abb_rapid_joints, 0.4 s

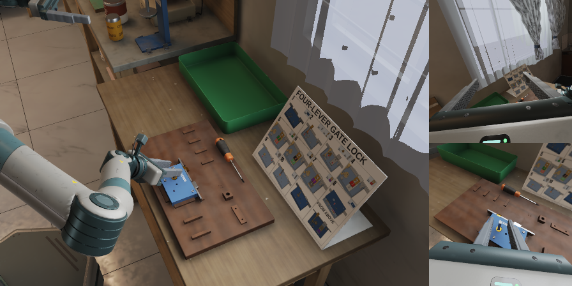R joints 74 87 -114 133 3 -46 -91, 502 -446 93, 73 0 -68, 0 -100 0, 40. L joints 91 33 -79 134 21 -47 -111, 557 -101 512, 56 -83 -7, -83 -55 -12, 128. Torso joints 775. Base. Camera -51 -1135 1125, 51 47 -72, 67 -74 0
T_ROB_R: MoveAbsJ [73.6,86.7,-114.4,133.2,2.6,-46.2,-90.8], vmax, fine, tool0;
T_ROB_R: g_MoveTo 40.0;
T_ROB_L: MoveAbsJ [91.4,33.1,-79.4,134.4,21.3,-47.3,-110.7], vmax, fine, tool0;
T_ROB_L: g_MoveTo 128.0;
Set_torso [775.3];
Set_base [0.0,0.0,0.0];

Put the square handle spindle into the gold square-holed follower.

T_ROB_R: MoveAbsJ [77.2,100.0,-103.8,139.1,24.3,-42.6,-111.2], vmax, fine, tool0;
Set_base [-0.1,0.1,0.0];
